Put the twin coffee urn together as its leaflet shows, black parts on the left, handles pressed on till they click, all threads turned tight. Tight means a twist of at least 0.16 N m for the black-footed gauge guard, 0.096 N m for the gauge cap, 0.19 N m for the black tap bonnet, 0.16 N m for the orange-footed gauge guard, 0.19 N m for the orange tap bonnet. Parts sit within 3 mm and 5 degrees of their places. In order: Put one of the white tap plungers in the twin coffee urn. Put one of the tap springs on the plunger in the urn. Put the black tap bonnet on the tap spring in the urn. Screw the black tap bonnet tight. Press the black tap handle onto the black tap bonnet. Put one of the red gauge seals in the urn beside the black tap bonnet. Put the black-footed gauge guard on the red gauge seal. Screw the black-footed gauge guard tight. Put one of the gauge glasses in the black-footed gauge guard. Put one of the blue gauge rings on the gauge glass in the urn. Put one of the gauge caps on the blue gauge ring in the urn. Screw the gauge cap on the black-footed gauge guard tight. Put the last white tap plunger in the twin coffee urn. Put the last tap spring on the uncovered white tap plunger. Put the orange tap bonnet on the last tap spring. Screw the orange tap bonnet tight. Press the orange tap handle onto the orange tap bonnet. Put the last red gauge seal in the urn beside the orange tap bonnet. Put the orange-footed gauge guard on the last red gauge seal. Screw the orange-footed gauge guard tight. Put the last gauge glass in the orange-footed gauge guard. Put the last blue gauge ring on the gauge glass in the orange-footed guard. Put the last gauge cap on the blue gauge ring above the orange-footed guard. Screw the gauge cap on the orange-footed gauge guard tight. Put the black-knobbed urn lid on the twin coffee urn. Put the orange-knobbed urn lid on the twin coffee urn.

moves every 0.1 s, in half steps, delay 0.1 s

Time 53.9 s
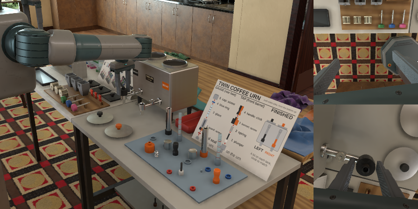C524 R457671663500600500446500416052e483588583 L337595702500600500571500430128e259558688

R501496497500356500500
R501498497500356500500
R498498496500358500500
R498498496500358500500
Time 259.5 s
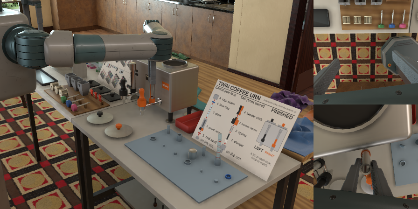C524 R495647639500600500510500401025e502579554 L337595702500600500571500430128e259559688

R500498496500642500500
R500498496500642500500
R500498496500642500500
R500498496500642500500
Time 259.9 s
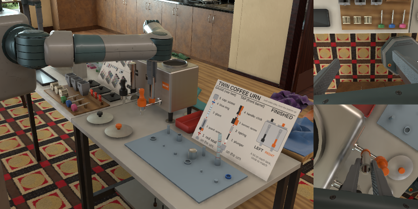C524 R495648639500600500434500425025e502580554 L337595702500600500571500430128e259559688

R500498496500642500500
R500498496500640500500
R500498496498640501500
R500498496498642501500
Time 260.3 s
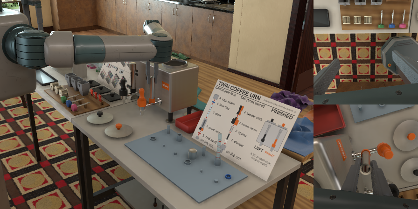C524 R495648639500600500401500486025e502581554 L337595702500600500571500430128e259559688

R500498496500642500500
R500498496500642500500
R500498496498642501500e497504503
R500498496498638501500
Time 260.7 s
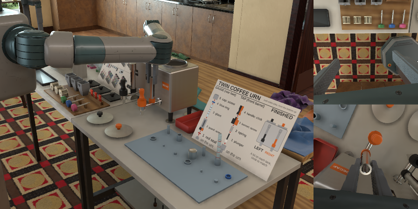C524 R495648639500600500429500571025e502583554 L337595702500600500571500430128e259559688

R500498496500620500500
R500498496500600500500
R500498496501584502500
R500498496501574502500
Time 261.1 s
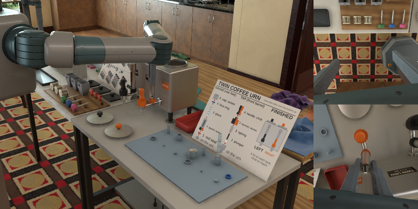C524 R495648639500600500484500599025e502584554 L337595702500600500571500430128e259558688

R500498496501552502500
R500498496500530500500
hold
hold
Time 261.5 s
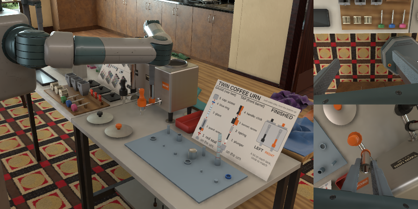C524 R495648639499600500506500600025e502584554 L337595702500600500571500430128e259559688

hold
hold
R500498496500500500514
hold
hold
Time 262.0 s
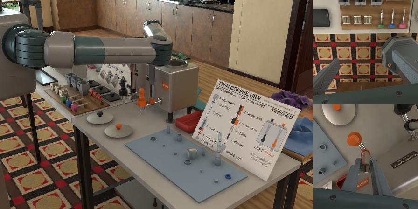C524 R495648639500600500507500600038e502584554 L337595702500600500571500430128e259559688

hold
R499484498
R499456498
R501426497500490500500
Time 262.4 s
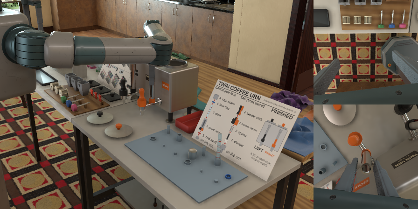C524 R495647639500600500508500600038e502583554 L338595702500600500571500430128e259559688

R503408492500466500500
R513410476500436500494
R530430451500404500500
R552458421500384500500
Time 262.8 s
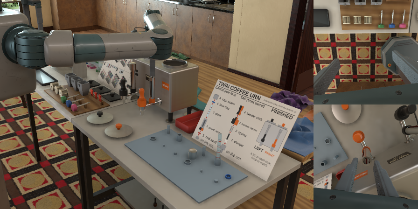C524 R496633637500600500485500599038e503575551 L337595702500600500571500430128e259559688

R570486393501380502500
R582510375501382502500
R586526366500388500500
R586534366500388500500
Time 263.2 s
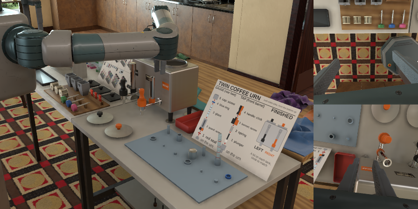C524 R506630623500600500431500573032e507575538 L338595702500600500571500430128e259558688

R585536369500386500500
R584536372500384500500
R583536374500386500500e501506396
R582534377499386498500
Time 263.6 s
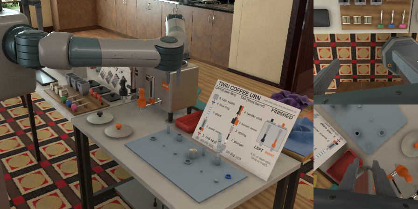C524 R523637599499600500400499507032e510578513 L337595702500600500571500430128e259559688

R581534378499386498500
R579534378500386500500
R578534381500388500500
R578534381500390500500
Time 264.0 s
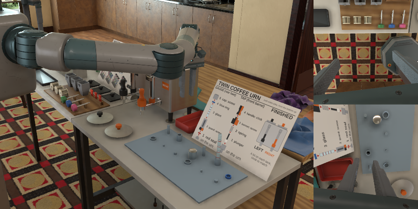C524 R535642581500600500412500452032e509579500 L338595702500600500571500430128e259558688

R580536380500396500500
R582536375499406498500
R583538374499408498500
R582542375499406498500
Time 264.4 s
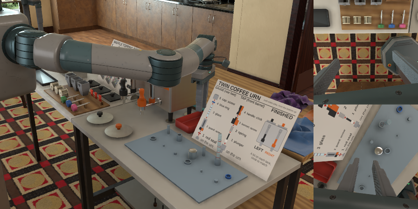C524 R550649559499600500461500408032e505580485 L338595701500600500571500430128e259558688

R571542391500396500500
R556540411500386500500
R535530442501402497500
R519516469501438497500
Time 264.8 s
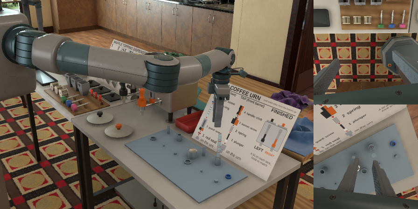C524 R562657542499600500520501402032e504582480 L338595701500600500571500430128e259558688

R506506489499472498500
hold
hold
hold
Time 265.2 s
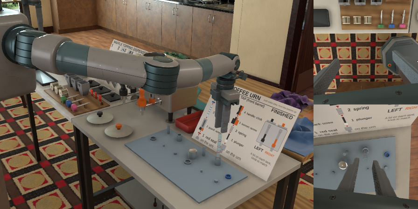C524 R564658539499600500538500408032e503582479 L338595701500600500571500430128e259558688

R497516499e499500503
R497534499e501506506
R497544499
R497542499501500497500
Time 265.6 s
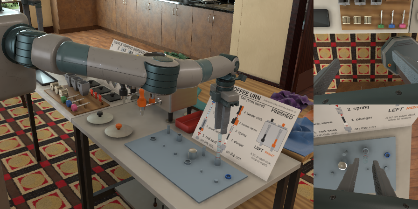C524 R563662539499600500538500408032e504583480 L338595701500600500571500430128e259559688

R497534499
R497526499
R497516499
hold
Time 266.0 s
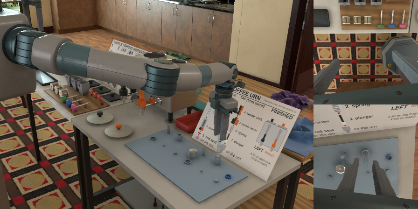C524 R563667539500600500538500408032e503585480 L338595701500600500571500430128e259559688

hold
hold
R499498498500500500468
hold
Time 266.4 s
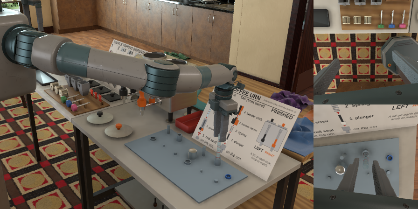C524 R563668540501600500538500408032e503585480 L338595701500600500571500430128e259559688

hold
hold
R497482499
R497454499
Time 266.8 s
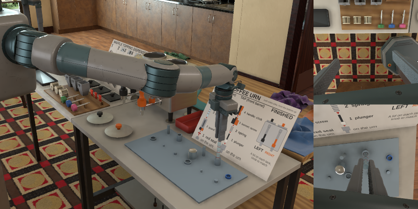C524 R563668540500600500538500408013e503585480 L338595701500600500571500430128e259559688

R497420499
R497390499
R493376508
R481374522500496500500
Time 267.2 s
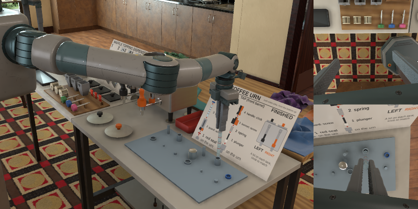C524 R563652540501600501538500408013e503580478 L338595701500600500571500430128e259559688

R465388544498494501500
R448410570498492501500
R436432591499492503500e516476545
R428446603501492502500
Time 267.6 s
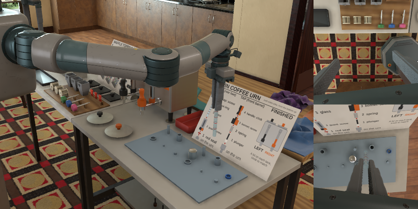C524 R556636550501600500542500409013e505575482 L338595701500600500571500430128e260559688

R426454604501492502500
R425458605500492500500
R425458606500492500500
R424460607501492502500
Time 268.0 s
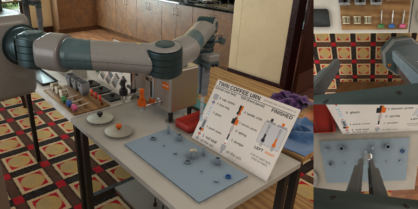C524 R546630565501600500545500411013e507573488 L338595701500600500571500430128e260559688

R424460607501492502500
R424458607501492502500
R425458606
R425458606500494500500
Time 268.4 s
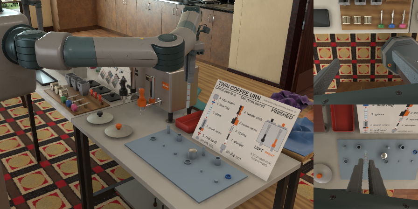C524 R533623584500600500549500413013e509571501 L338595702500600500571500430128e260559688

R425458605500492500500e502474596
R425458606502492499500
R425460605502492499500
R425458606501492502500
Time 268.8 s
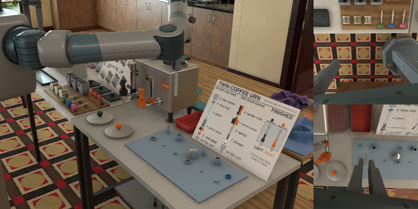C524 R519616604501600500553500415013e509566521 L338595702500600500571500430128e260559688

R425460605501492502500e484456609
R425458606500492500500e477452605
R425458605502494499500e473456609
R425460605502494499500e467466607
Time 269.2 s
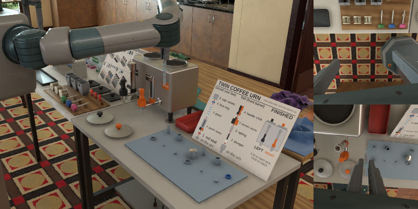C524 R507609622500600500557500418013e506559539 L338595702500600500571500430128e259558688

R430470598502494499500
R440484585502492499500
R458496561
R477500532
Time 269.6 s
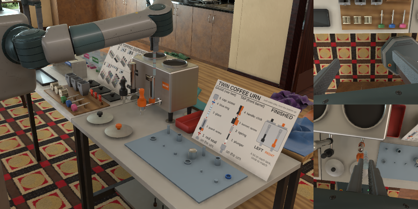C524 R497606636501600500560499420013e502556551 L337595702500600500571500430128e259558688

R492500510
hold
R498498496
hold
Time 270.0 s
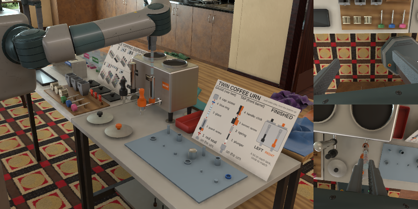C524 R495606639501600500560500420013e500556555 L338595702500600500571500430128e259558688

R499500498
R499508498500498500500
R500516496501498502500
R500522496
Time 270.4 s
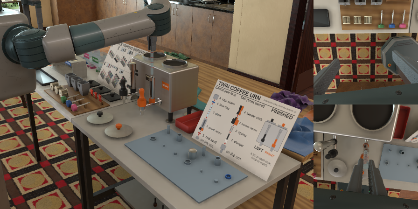C524 R495607640501600500561500420013e500556556 L337595702500600500571500430128e259558688

R500528496
R500536496
R498546496
R499556498
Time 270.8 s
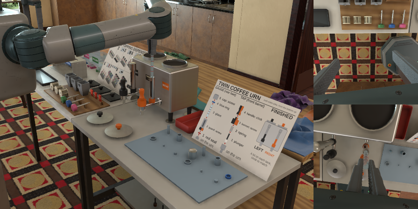C524 R495612639500600500561500421013e501559555 L338595702500600500571500430128e259558688

R499560498
R499562498
R498564496
R500566496
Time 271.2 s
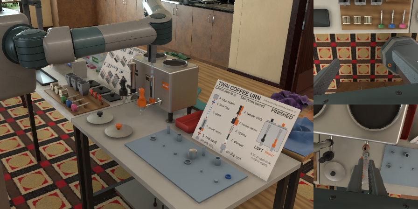C524 R495622639500600500561500421013e502564555 L338595702500600500571500430128e259558688

R500566496
R499562498
R499558498
R499546498
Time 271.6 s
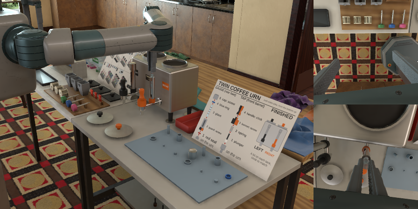C524 R495633639500600500561500421013e502571554 L337595702500600500571500430128e259558688

R498532496
R501518497
hold
hold
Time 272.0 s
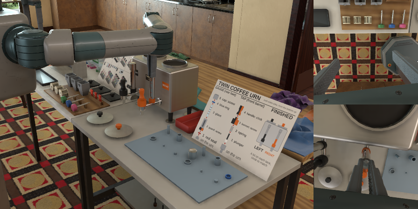C524 R495639639500600501561501421013e502574554 L337595702500600500571500430128e259558688

R498500496
hold
hold
R501500497500500500513
hold
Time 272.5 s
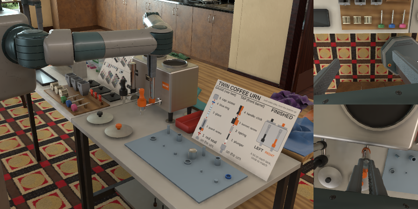C524 R495639639500600501561501421013e502574554 L337595702500600500571500430128e259558688

hold
hold
R498480496
R498452496
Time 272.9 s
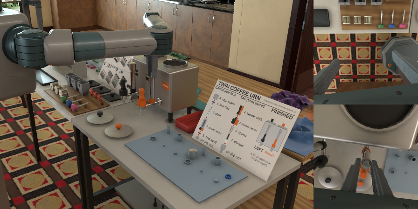C524 R495639639500600500561500421026e502574554 L337595702500600500571500430128e259558688

R509436481500504500515
R526442455500510500500
R545470425498514501500
R559504403500514500500
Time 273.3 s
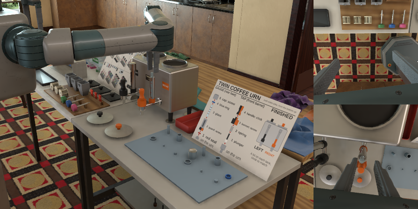C524 R498630634500600500557500418041e504570548 L337595702500600500571500430128e259558688

R567532391500512500500
R567548386500512500500
R565552387498510501500e518522395
R565556387498512501500
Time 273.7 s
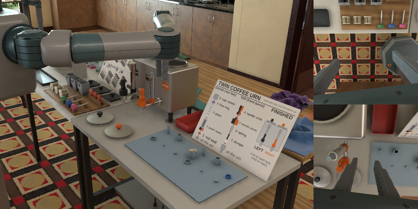C524 R508635618500600501552500415041e508572535 L338595701500600500571500430128e259558688

R566554389500512500500
R566556389500512500500
R566556389500512500500
R566556389500514500500
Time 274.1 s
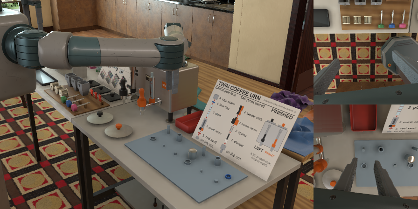C524 R519645600500600500546500411041e510576517 L337595702500600500571500430128e259559688

R567558386500514500500
R566556389500514500500
R566556389500512500500
R566556389500512500500
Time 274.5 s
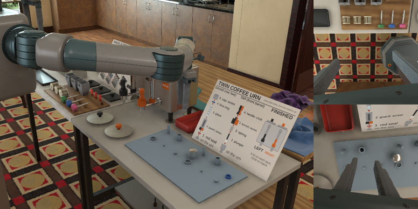C524 R531655582500600500539501408041e509580501 L338595701500600500571500430128e259559688

R566556389500512500500
R566556389500512500500e486506440
R566556389499514498500e486506445
R566556389499514498500
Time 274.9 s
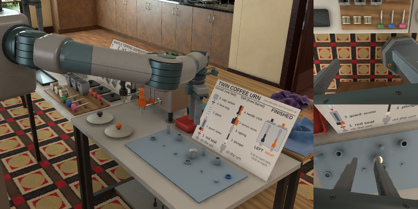C524 R542664563499600500533501405041e506583489 L338595701500600500571500430128e259559688

R566556389499514498500
R566554389500512500500
R566554389500512500500
R566556389499510498500
